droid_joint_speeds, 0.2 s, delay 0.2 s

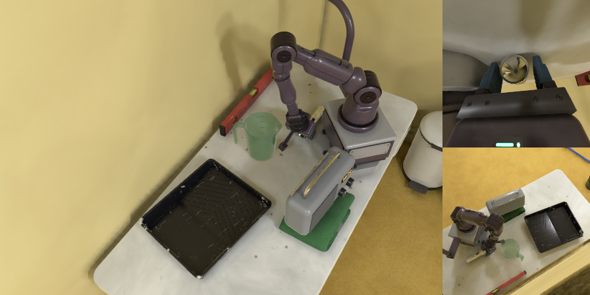R joints 11 51 -3 144 -87 21 32, 131 -112 766, -34 -34 -88, 71 -71 0, 58. Camera 522 831 1944, -5 -62 -78, -98 18 -8

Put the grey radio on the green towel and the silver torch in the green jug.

[0.00, 0.00, 0.00, 0.00, -0.01, 0.00, 0.01, 0.81]
